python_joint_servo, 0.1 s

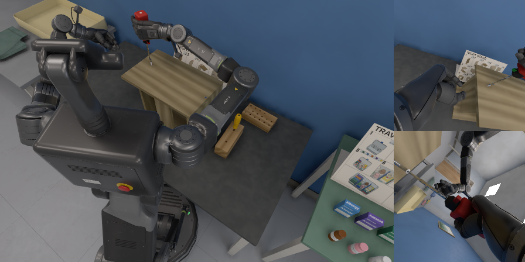R joints 86 30 -76 91 -52 20 47, 570 75 521, 80 59 -3, -59 80 -6, 0, tips 17 40 120, 20 55 123, 5 41 117, -11 46 119, -27 70 109. L joints 55 36 -16 80 82 -89 39, 551 214 402, -25 -77 -59, -96 13 25, 5, tips 15 -33 125, 16 -62 126, 7 -44 74, -9 -40 66, -22 -39 59. Torso joints 344. Base. Camera -297 -298 1050, 56 8 -83, 15 -99 0
right.servo_j([1.503, 0.523, -1.319, 1.584, -0.910, 0.358, 0.827])
right.gripper.move(0.000)
right.move_thumb(0.017, 0.040, 0.120)
right.move_index(0.020, 0.055, 0.123)
right.move_middle(0.005, 0.041, 0.117)
right.move_ring(-0.011, 0.046, 0.119)
right.move_little(-0.027, 0.070, 0.109)
left.servo_j([0.968, 0.621, -0.284, 1.392, 1.430, -1.559, 0.674])
left.gripper.move(0.005)
left.move_thumb(0.015, -0.033, 0.125)
left.move_index(0.016, -0.062, 0.126)
left.move_middle(0.007, -0.044, 0.074)
left.move_ring(-0.009, -0.040, 0.066)
left.move_little(-0.022, -0.039, 0.059)
torso.move(0.344)
base.move(0.000, 0.000, 0.000)

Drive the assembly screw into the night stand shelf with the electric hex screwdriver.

right.servo_j([1.505, 0.525, -1.323, 1.586, -0.910, 0.358, 0.831])
right.move_thumb(0.017, 0.071, 0.103)
right.move_index(0.019, 0.032, 0.113)
right.move_middle(0.005, 0.039, 0.116)
right.move_ring(-0.011, 0.044, 0.118)
left.move_index(0.015, -0.062, 0.125)
left.move_middle(0.007, -0.044, 0.075)
left.move_little(-0.021, -0.039, 0.059)
